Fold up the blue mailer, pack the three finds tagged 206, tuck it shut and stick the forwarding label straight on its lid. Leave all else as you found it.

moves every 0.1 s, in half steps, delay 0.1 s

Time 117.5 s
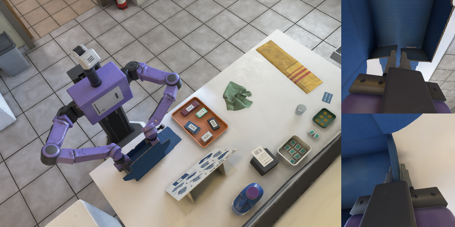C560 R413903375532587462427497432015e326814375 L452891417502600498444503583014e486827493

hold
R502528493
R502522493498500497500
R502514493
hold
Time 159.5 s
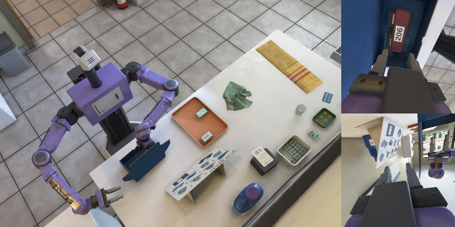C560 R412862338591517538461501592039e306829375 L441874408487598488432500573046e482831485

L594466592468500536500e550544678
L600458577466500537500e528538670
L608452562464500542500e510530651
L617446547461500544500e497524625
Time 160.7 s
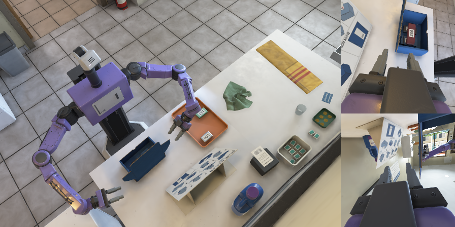C560 R413862338591517538461501592039e306829375 L482861418442562447432500573050e492846527

hold
hold
hold
hold
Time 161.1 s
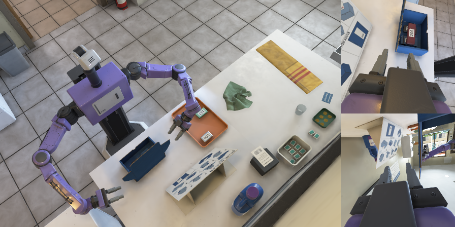C560 R413862338591517538461501592039e306829375 L482861418443562447432500573050e492846527

hold
hold
R523500513500500500511 L478500479
R544500523 L456500458e499508467
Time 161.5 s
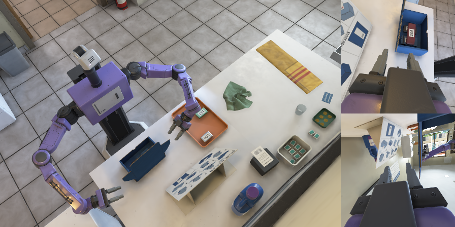C560 R413862339591517538461501592040e306829375 L481861418443562447432500573050e492846527

R556500535 L435500442e498512453
R547500534 L434500440e496514450
R530498525 L434498440
R514498514 L434498440
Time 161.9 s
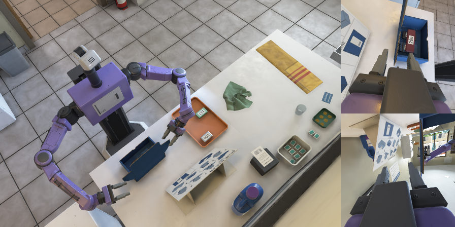C560 R421862344591517539461501592050e309829374 L471861409442562447432500573050e492847520

L434500440
L437500443500498500500
L458500460
hold
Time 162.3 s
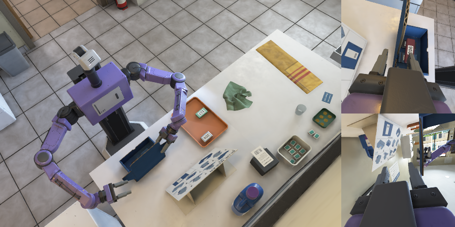C560 R422862345591517538461501592050e310828374 L460861398443562447432499573050e491847510

hold
L500500503498500501460
L500500503498500501460
L500500500500500500460
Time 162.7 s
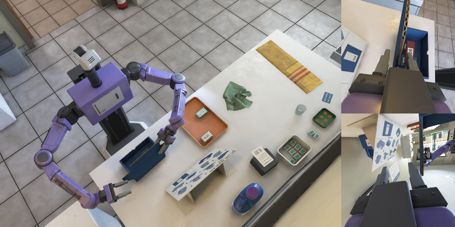C560 R422862345591517538461501592050e310828374 L459861397443562446431500573026e490847508

L500500500500500500489
hold
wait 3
R497500502501498502500
R489500522501492502500
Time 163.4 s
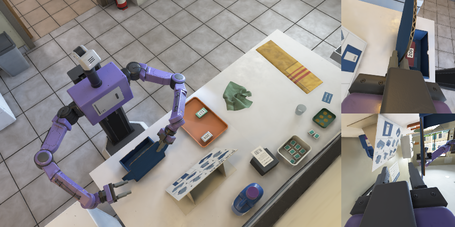C560 R422862345591517538461501592050e310828374 L459861397443562446431500573006e490847508

R481500541500486500500
R480500555500480500500
R484500557500478500500
R495500555500476500500
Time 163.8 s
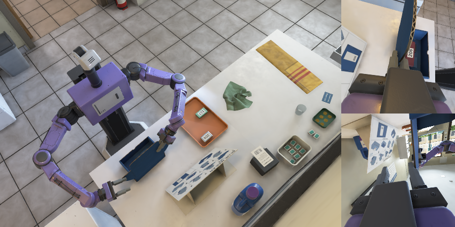C560 R420862350588517544455500589050e308828375 L459861397443562446431500573006e490847508

R507500553500476500500
R517500553500476500500
R525500554500476500500 L499500498
R532500553500476500500 L499500498
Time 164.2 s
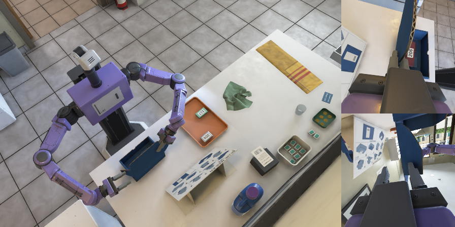C560 R419862360581517556443500582050e309828374 L459861397443562446432500573006e490847508

R540500550500478500500
R543500545e541504493
R544500539500492500490e530506496
R543500535500498500500
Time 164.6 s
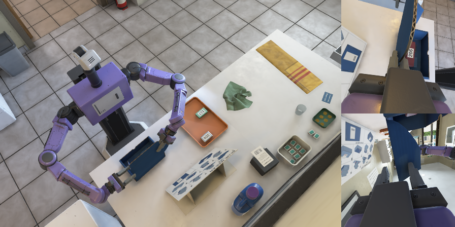C560 R424862367573517566433500574050e317828373 L459861397442562446432500573006e490847508

R538498528500500500484
R530500522
R521500514
R513500507
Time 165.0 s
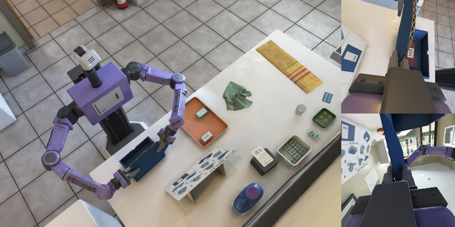C560 R431862373572517568431500573024e321828373 L459861397443562446431500573006e490847508

hold
hold
R500500500500500500476
hold
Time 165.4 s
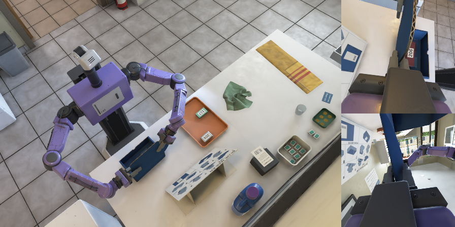C560 R434862374572517567432500573024e322828373 L459861397443562446431500573006e490847508

hold
R502500496500504500500
hold
hold
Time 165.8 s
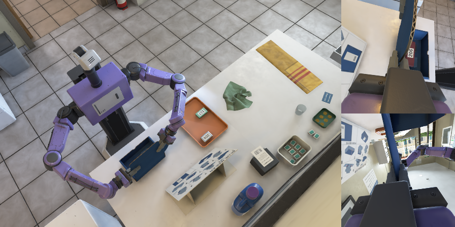C560 R433862375570517569430500571010e323828373 L459861397442562446432500573006e490847508

L500500503500498500515
L506500508500498500517
L531500529e504508525
L557500552
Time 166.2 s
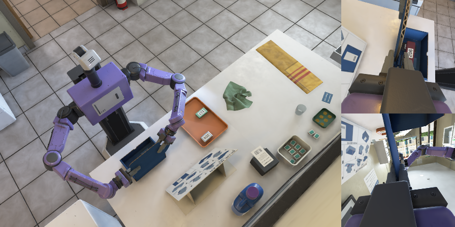C560 R433862374571517568431500572010e322828373 L459861397443562446432500573023e491847508

L576500570
L582498577
L581498579
L580498572502498499516e503492559
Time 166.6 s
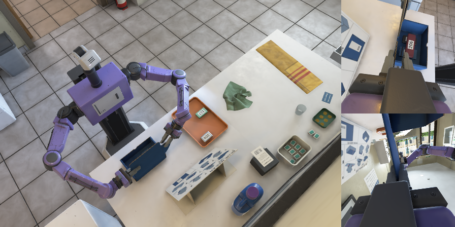C560 R433862374571517568431500572010e322828373 L470861407443562446431500572023e492847518

L581500540502482499500e501496546
L582500503500464500525e499498531
L573502467500448500500e500498513
L557500447500446500500
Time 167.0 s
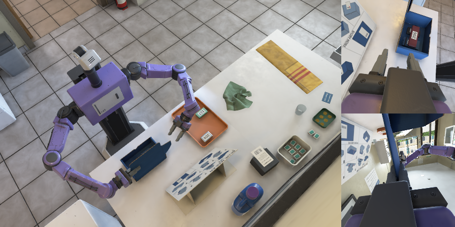C560 R433862374572517567432500573010e322828373 L484861416448562441425500566050e492846527

L512500442500462500500
L467498449
L436500477500502500500
L428498503500514500500
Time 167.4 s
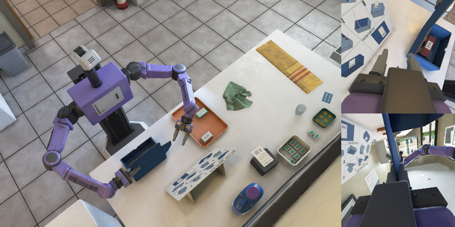C560 R433862374572517567432500573010e322828373 L489861407464562430411500546050e493846526

L434498520500520500500
L437500517500522500500e499508498
L437500504500526500500
L438500493498528501500
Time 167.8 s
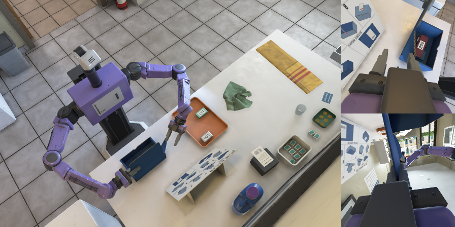C560 R433862374571517568431500572010e322828373 L478861408458562434416500554050e493845526

L442500482500528503500
L448500477501526502500
L458500477500522500500
L467500478500518500500
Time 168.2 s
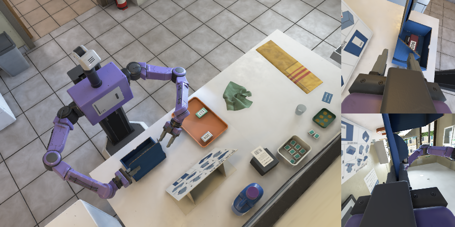C560 R433862374571517568431500572010e322828373 L468861406447562442426500567050e492847520

L479500483500512500500
hold
hold
L500500500
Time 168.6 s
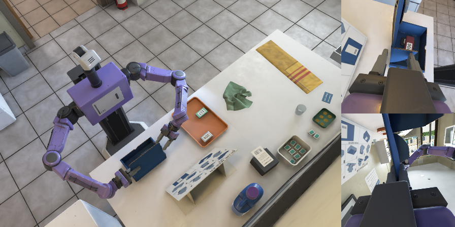C560 R433862374572517567432500573010e322828373 L463861403443562447432499573050e492847514

hold
R500500503 L500500500497500500500
R496500508493500495500 L500502497496506498500
R491502515486500488500 L499504496492512493500e496514488
R483504524474500480500 L489508506488510489500
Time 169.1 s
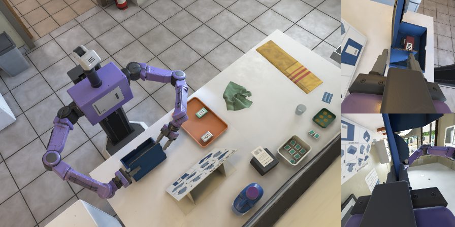C560 R433862374572517567432501573010e321828373 L463861403442562447432501574050e492847514

R477508532466500473500 L481512521483506485500
R470512539458500467500 L472518532479500483500
R467518542454498462500 L470522537478500482500
R467524542453498461500 L470528537477500480500
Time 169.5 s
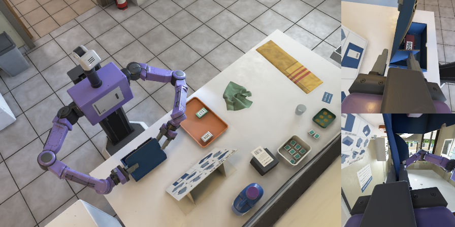C560 R430863379575518563434524571010e313828374 L461863406445562444437512576050e492850518

R467528539453498461500 L471532534477500480500
R470534537453498461500 L473538530477500480500
R472538535453498461500 L476540527478500482500
R475538530457498465500 L480540523479500483500e489518547
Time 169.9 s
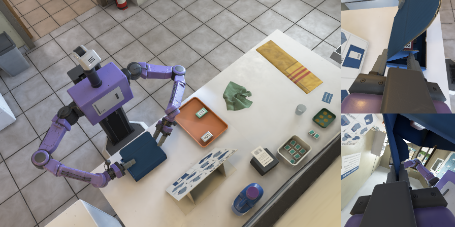C560 R424867386580518558444558559010e303832376 L456869412452559435439531573050e491852529

R479534525463498470500 L488536520480500485500
R487524516477498480500 L508524527487500490500
L529508533496496498492
L529484533512476518500
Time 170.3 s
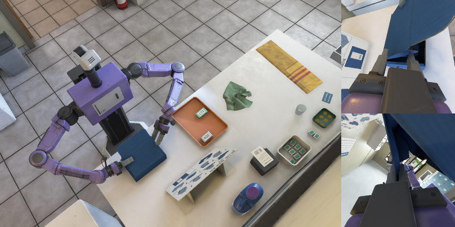C560 R420873390583515554457580542010e298836378 L454875416457555429443545569050e489854538

L518466526524452540485
L505452522532436553500
L501450520536430558493e501466520
L499450521536430558500e500472510
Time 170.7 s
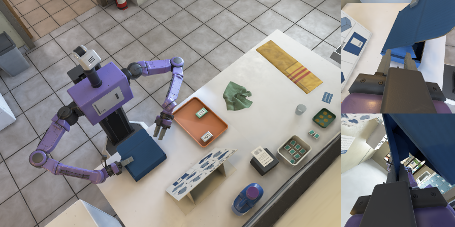C560 R420873390583515554458581541010e298836378 L457871421464556426422526557035e489848545

L498450520539428558493
L494452518539428558500
L483452511538428557494
L454456491536434551500
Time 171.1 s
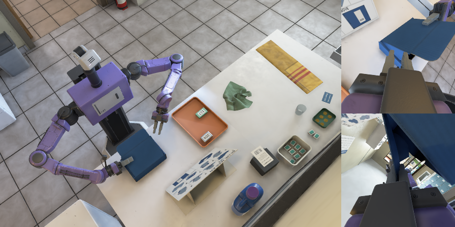C560 R420873390583515554458581541010e298836378 L457862425476563426403485520021e490843546

L425462467533440545495e523488384
L398468443529448536500e518484340
L384474429527454530497e504468323
Re500504500 L378474424526458526500e486448319
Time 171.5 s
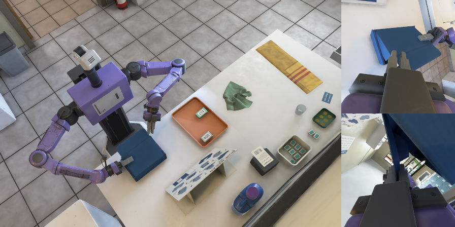C560 R420873390583515554458581541010e298836378 L449855422482571431410461483010e493840529

L374474426526460526495e464438324
L373478427526462526500e447434338
L378482434524464524500e431430356
L401506459517472517500e444454401
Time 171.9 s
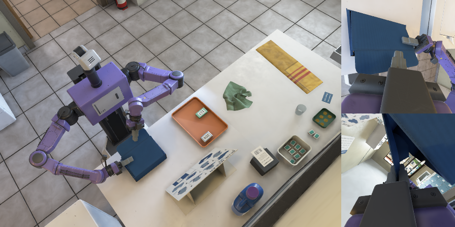C560 R420873390582515554458581541010e298837378 L425850408488579441427452451000e488830498

L427528489510482512500e468486447
L459532507
hold
hold
